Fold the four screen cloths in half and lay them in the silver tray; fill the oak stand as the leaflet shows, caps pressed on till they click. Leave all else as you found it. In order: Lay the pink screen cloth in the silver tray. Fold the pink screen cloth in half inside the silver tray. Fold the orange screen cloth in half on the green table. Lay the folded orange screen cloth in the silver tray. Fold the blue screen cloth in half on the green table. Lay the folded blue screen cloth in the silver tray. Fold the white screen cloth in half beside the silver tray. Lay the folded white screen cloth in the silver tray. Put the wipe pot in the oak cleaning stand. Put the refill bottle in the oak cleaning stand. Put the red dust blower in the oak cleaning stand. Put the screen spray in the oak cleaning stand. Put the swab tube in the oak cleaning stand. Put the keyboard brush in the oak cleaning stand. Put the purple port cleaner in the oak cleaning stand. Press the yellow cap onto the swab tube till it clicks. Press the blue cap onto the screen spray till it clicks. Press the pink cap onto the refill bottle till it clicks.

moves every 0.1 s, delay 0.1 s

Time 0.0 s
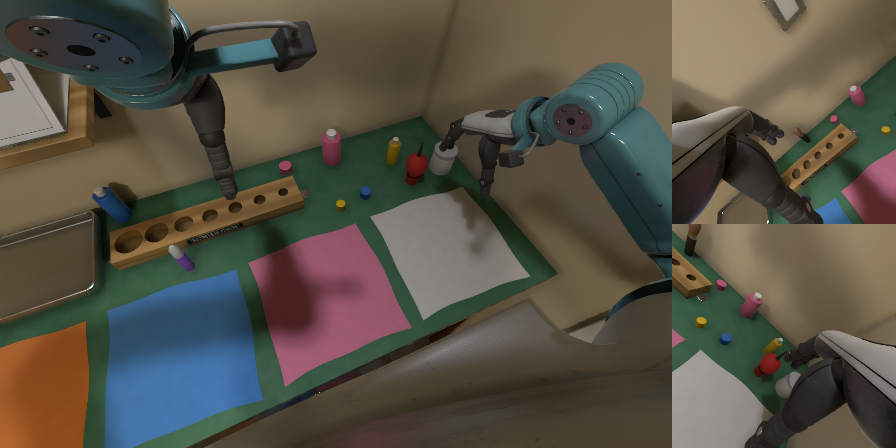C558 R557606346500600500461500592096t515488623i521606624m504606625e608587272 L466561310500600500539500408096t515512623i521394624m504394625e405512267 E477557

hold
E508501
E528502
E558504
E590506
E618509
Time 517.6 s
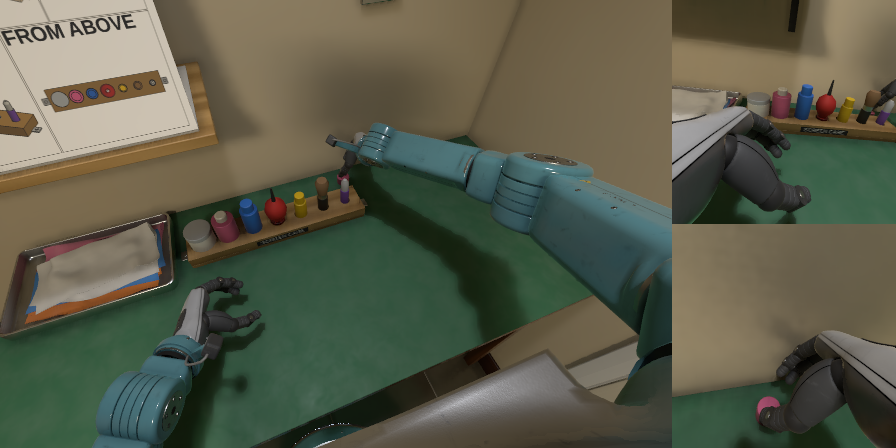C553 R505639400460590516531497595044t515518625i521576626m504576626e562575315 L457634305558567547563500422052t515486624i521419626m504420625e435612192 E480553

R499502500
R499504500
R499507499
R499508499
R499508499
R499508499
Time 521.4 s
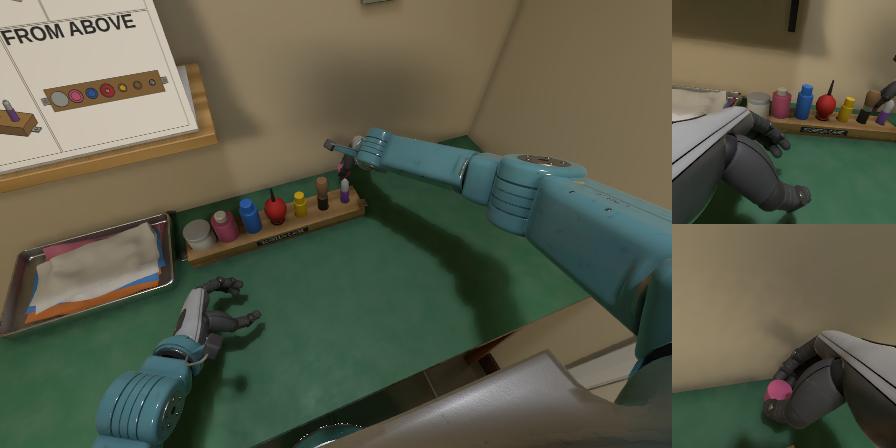C553 R504640399460590516531497595024t515527624i521565626m504566626e561575315 L457634305558567547563500422052t515486624i521419626m504420625e435612192 E480553

R501479499
R502477498500498500500
R503476497500497501500t500516496
R503476496500497500500e517487502
R503477495500497500500e516486503
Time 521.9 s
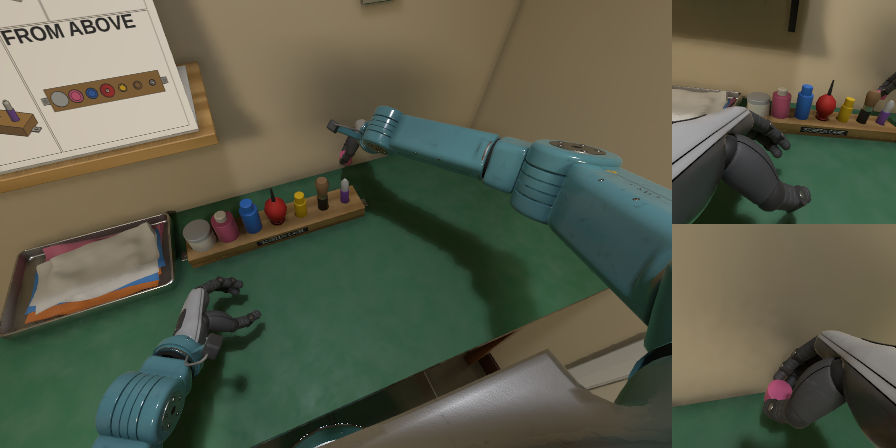C553 R505628398459590515528497596024t515527624i521565626m504566626e568571316 L457634305558567547562500422052t515486624i521419626m504420625e435612192 E480553

R503479494499496500500e515489501
R504482493499495500500e515491499
R504484490500495500500
R503487485500495500500
R502488479500495500500
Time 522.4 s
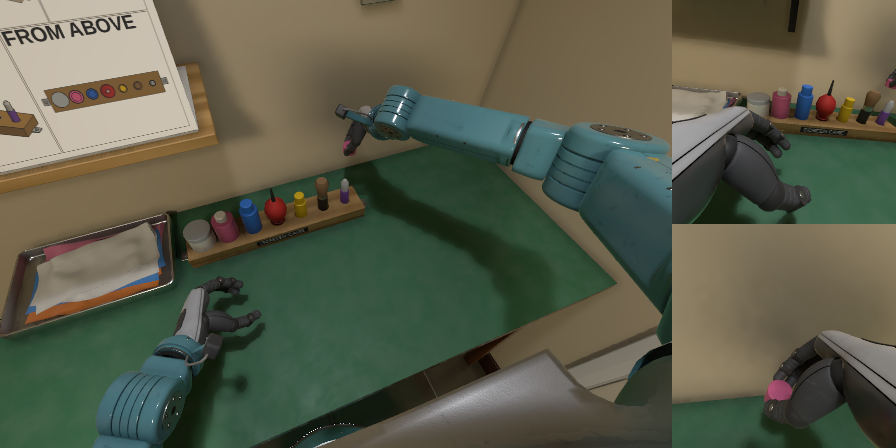C553 R507618394458590512520497598024t514527624i521565626m504566626e576565317 L457634305558567547562500422052t515486624i521419626m504420625e435612192 E480553

R502489474500494500500
R502490470499493500500
R501492468499493500500
R499495470499493500500
R496497472500492500500
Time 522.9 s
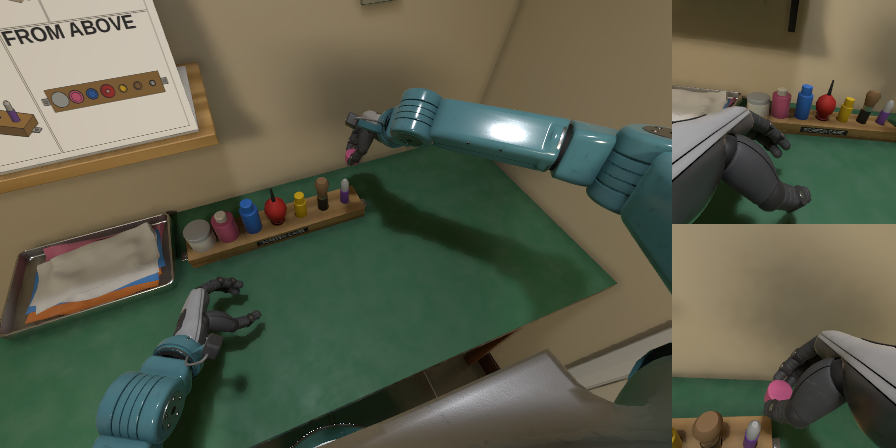C553 R508613379457590507509497600024t514527624i521565626m504566626e588563313 L457634305558567547562500422052t515486624i521419626m504420625e435612192 E480553

R492499473500492500500e510496496
R489500474499492500500
R483501474499492501500
R479502472500492500500
R475503472500492500500
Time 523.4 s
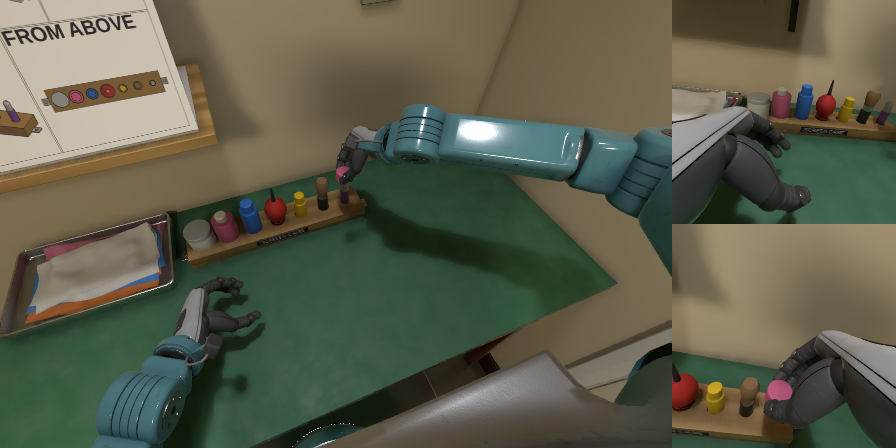C553 R502612364456590500495497600024t514527624i521565626m504566626e592563311 L457634305558567547563500422052t515486624i521419626m504420625e435612192 E480553

R472503474499492500500
R471503477499491500500
R470503479500491500500t502516496e483504507
R470503482500491500500
R469503485500491500500
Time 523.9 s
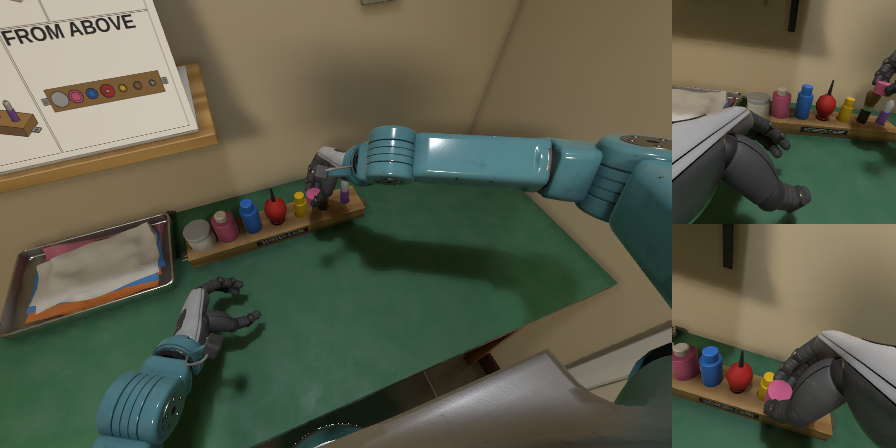C553 R486614351457590493479497598024t515527624i521565626m504566626e585566313 L457634305558567547563500422052t515486624i521419626m504420625e435612192 E480553

R468503486500491500500
R467503485500490501500
R466503486500490501500e475502506
R467503486500491500500
R468503487500491500500
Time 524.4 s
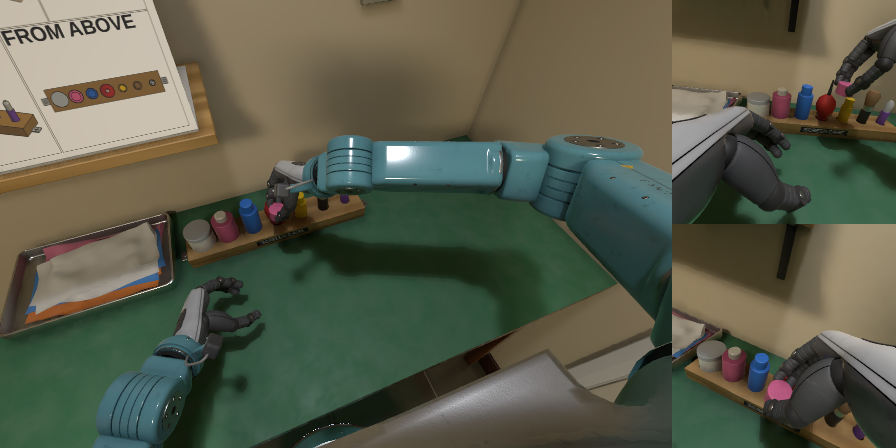C553 R469616343458590486462497592024t515527624i521565626m504566626e572569316 L457634305558567547563500422052t515486624i521419626m504420625e435612192 E480553

R469504489500491500500
R468503493500491500500
R467502497500491500500
R469502503500492501500e470494504
R473503507500493501500
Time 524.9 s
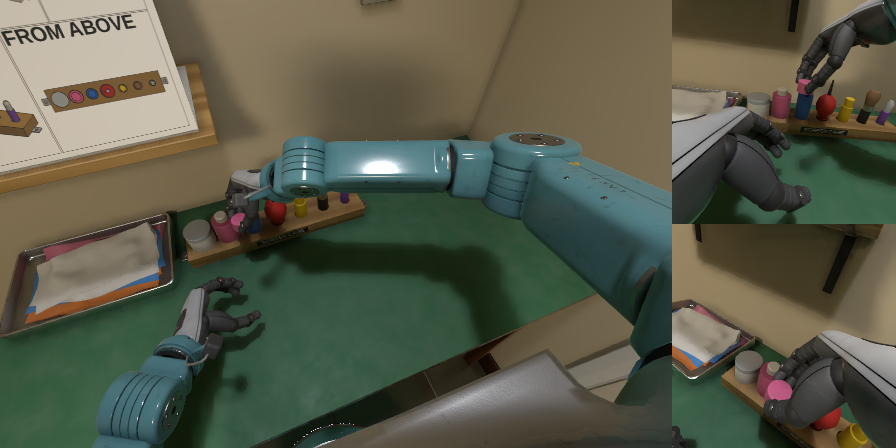C553 R452617339462590479447498585024t515527624i521565626m504566626e557569318 L457634305558567547563500422052t515486624i521419626m504420625e435612192 E480553

R479502511500494500500
R484501512501496500500
R487500513501497500500
R489501513500498500500
R491501512500498501500
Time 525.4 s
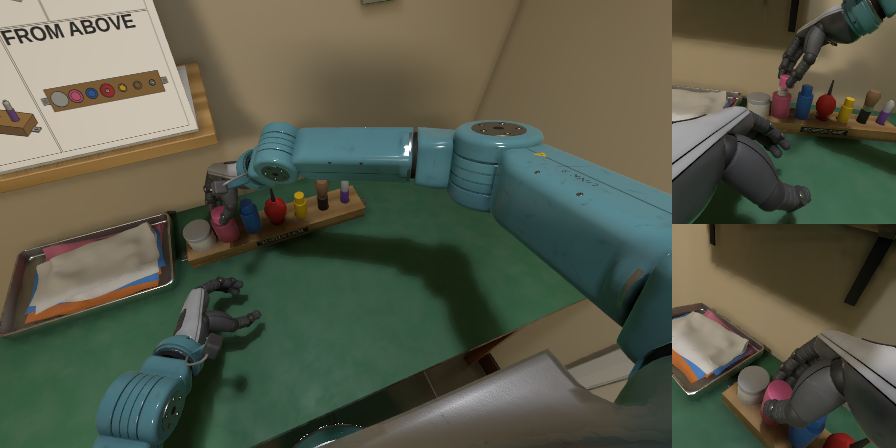C553 R442618345464590476440497580024t515527624i521565626m504566626e545566319 L457634305558567547563500422052t515486624i521419626m504420625e435612192 E480553

R494501510
R496502507
R497503505
R498505504
R498505503
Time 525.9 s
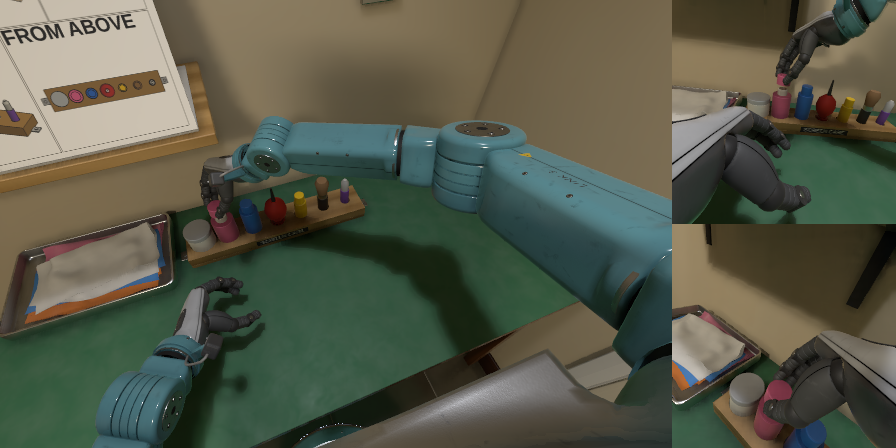C553 R439619349463590475439497579024t515527624i521565626m504566626e540566318 L457634305558567547563500422052t515486624i521419626m504420625e435612192 E480553

R499504502
R500502502
R500501501
hold
hold
hold
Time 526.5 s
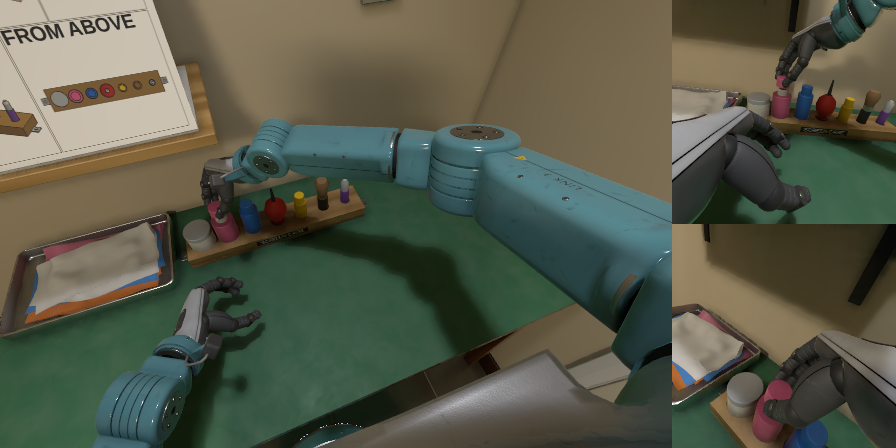C553 R439621350463590475439497579024t515527624i521565626m504566626e539566317 L457634305558567547563500422052t515486624i521419626m504420625e435612192 E480553

R500500500501500499500
R500501500501500498500
R500501499502500497500
R500501499
R500501499501500498500
R500502499501500498500
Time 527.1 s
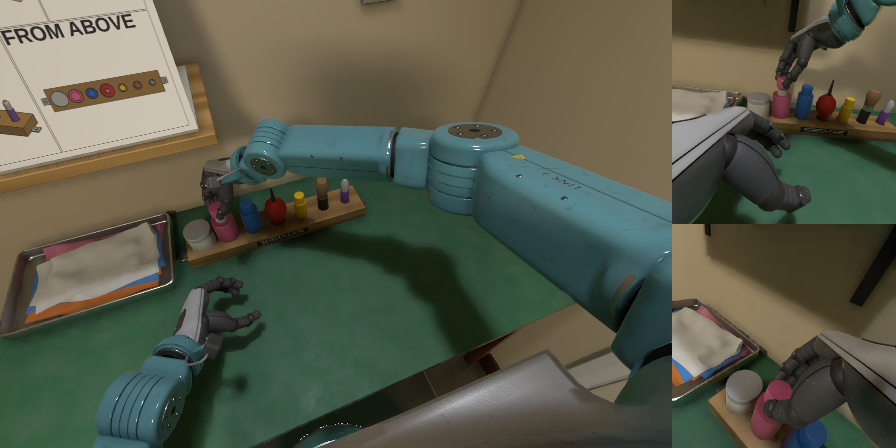C553 R439621350466591477439497579024t515527624i521565626m504566626e538566318 L457634305558567547563500422052t515486624i521419626m504420625e435612192 E480553

hold
R500502499
R500503500
R500504500
R500504500
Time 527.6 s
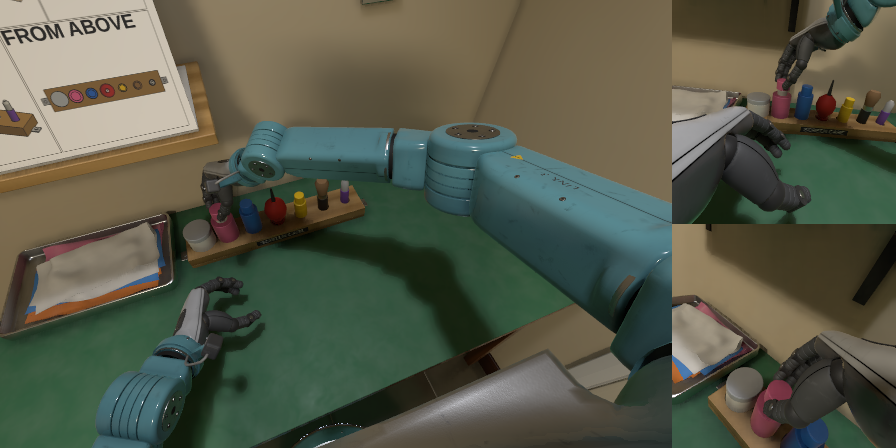C553 R439622350468592478439497579024t515527624i521565626m504566626e537566317 L457634305558567547563500422052t515486624i521419626m504420625e435612192 E480553

R500504500
R500504500
R500503500
R500502500
hold
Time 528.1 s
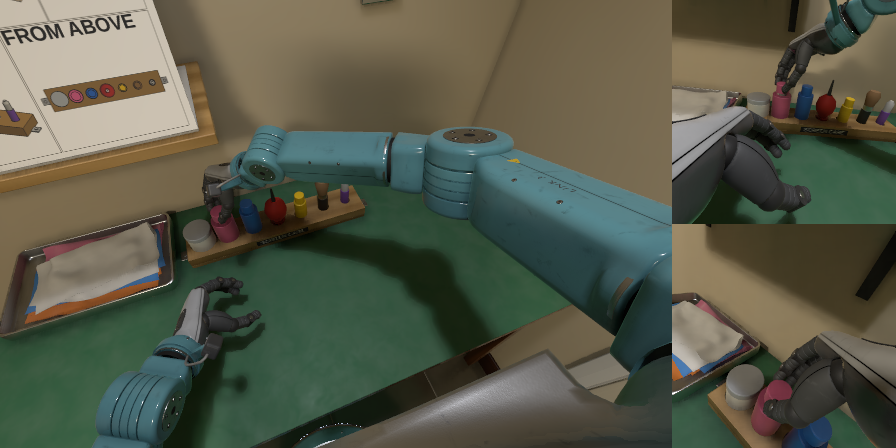C553 R439624350468592478439497579024t515527624i521565626m504566626e537567317 L457634305558567547563500422052t515486624i521419626m504420625e435612192 E480553

R500501500
hold
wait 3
R500501500
R500502500
hold
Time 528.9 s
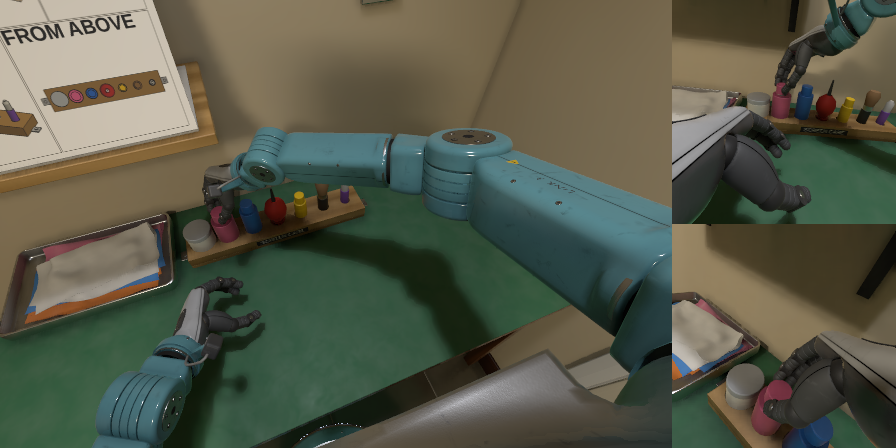C553 R439625350468592478439497579024t515527624i521565626m504566626e537567317 L457634305558567547563500422052t515486624i521419626m504420625e435612192 E480553

R500501500
hold
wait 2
Rt501508499i500495499m500497499
Rt500501500i500499500m500499500
Rt500499500i500501500m500501500
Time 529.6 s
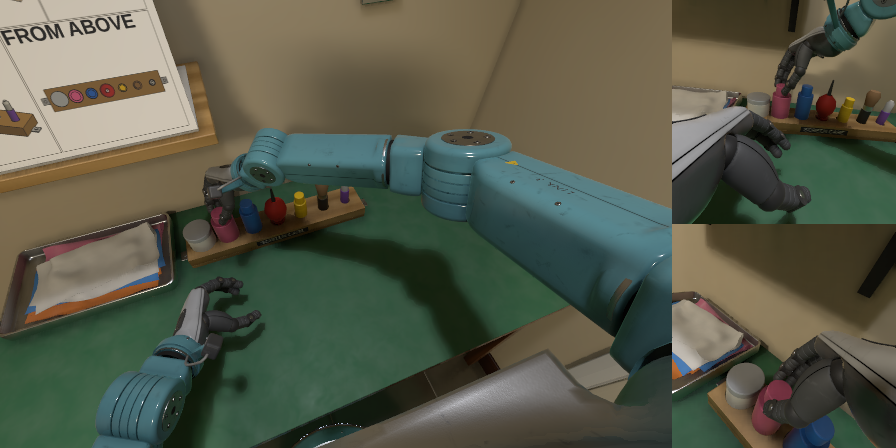C553 R439625350468592478439497579025t515526625i521565626m504566626e537567316 L457634305558567547563500422052t515486624i521419626m504420625e435612192 E480553

Rt500499500i500502500m500502500
Rt500499500i500502500m500503500
Rt500498500i500503500m500503500
Rt500492500i500509500m500508500
Ri500510500m500508500
hold
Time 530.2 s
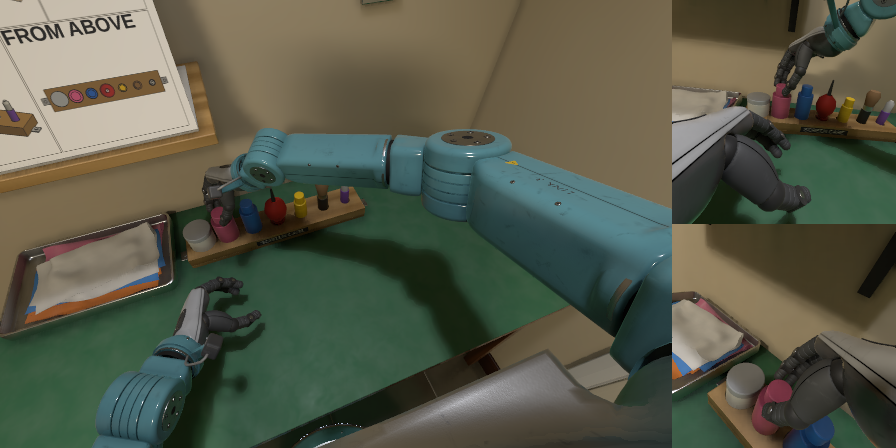C553 R439625350468592478439497579034t515522625i521571626m504571626e537567316 L457634305558567547563500422052t515486624i521419626m504420625e435612192 E480553

hold
hold
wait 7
R500499500501500501500
R501498499502501502500
R501496499504503503500
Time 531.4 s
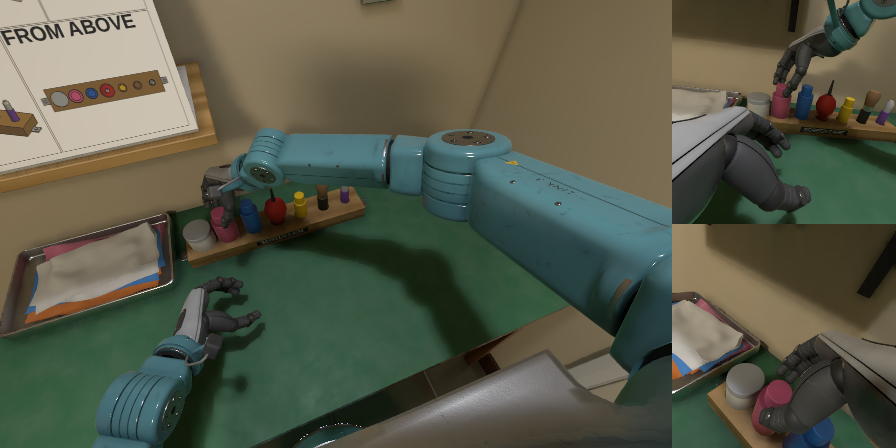C553 R439625350467592478439497579046t515516625i521578626m504577626e537568317 L457634305558567547563500422052t515486624i521419626m504420625e435612192 E480553

R501494499506504504500e510502501
R501493499507504504500
R501493499508504504500
R501494498508504503500
R501494498507504501500
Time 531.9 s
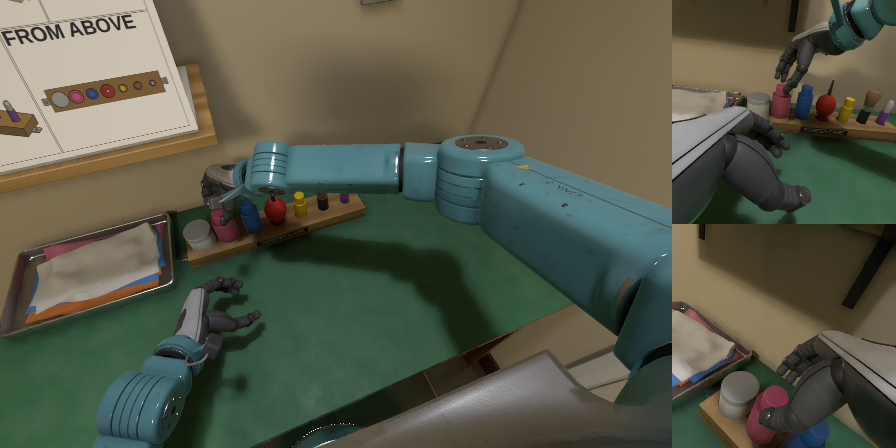C553 R439622350460591491444484582046t515516625i521578626m504577626e542570317 L457634305558567547563500422052t515486624i521419626m504420625e435612192 E480553

R500495498508503499500t501499500m500501500
R499495498509503497500
R499495498509504495500
R500495498509504494500t500499500
R500496498509503493500i500501500m500501500
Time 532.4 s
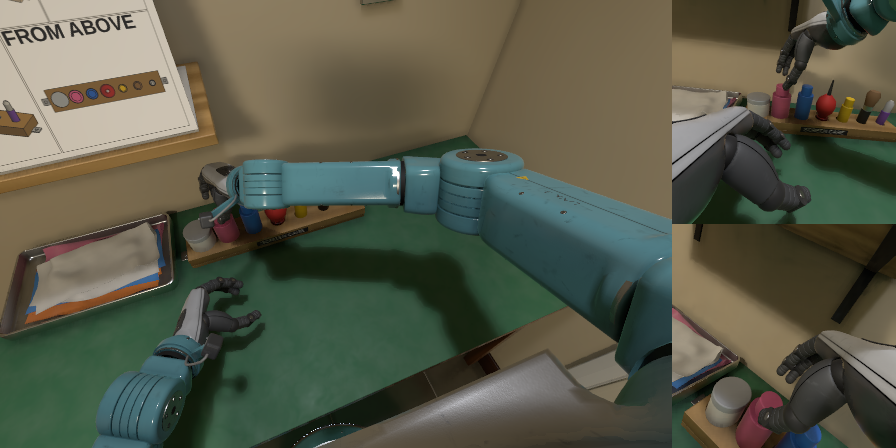C553 R439619349463593508449473582047t515516625i521578626m504578626e542573315 L457634305558567547563500422052t515486624i521419626m504420625e435612192 E480553

R500496498508503493500
R500497498507502494500t500499500
R499498499505501496500
R499499500502501498500
R500500500501501499500
